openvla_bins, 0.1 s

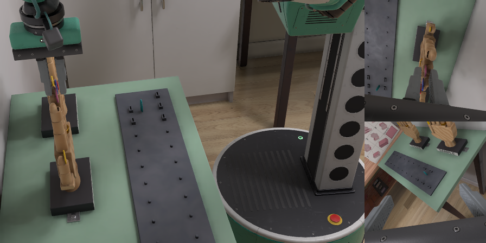R -63 -395 1351, -23 93 -28, -80 -2 61, 110. L -224 -62 932, 0 79 62, -98 12 -16, 14. Base. Camera 787, 0 -79 -62

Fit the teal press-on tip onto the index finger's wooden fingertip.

128 128 128 128 128 128 255 133 122 127 128 128 128 32 128 128 128
